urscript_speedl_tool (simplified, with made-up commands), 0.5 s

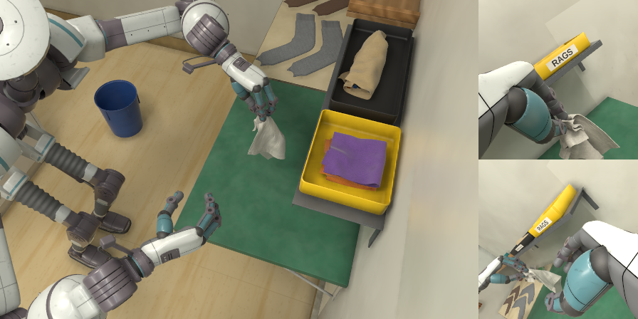R -117 817 443, 17 17 97, 99 -1 -17, 49, tips 21 23 153, 30 93 155, 5 93 154. L 53 824 713, 36 89 -29, -69 46 56, 0, tips 20 -45 154, 31 -63 155, 6 -62 155. Base. Camera 1918, -1 83 56, 100 1 0

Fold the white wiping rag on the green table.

right: speedl(in_tool([0.000, 0.000, 0.000, 0.00, 0.00, 0.00]), a=5)
right: rq_move(150)
right: set_thumb([0.000, 0.000, 0.000])
right: set_index([0.000, 0.000, 0.000])
right: set_middle([0.000, 0.000, 0.000])
left: speedl(in_tool([-0.022, -0.035, -0.162, 0.01, 0.04, 0.08]), a=5)
left: rq_move(255)
left: set_thumb([0.000, 0.000, 0.000])
left: set_index([0.000, 0.000, 0.000])
left: set_middle([0.000, 0.000, 0.000])
set_base([0.000, 0.000, 0.000])
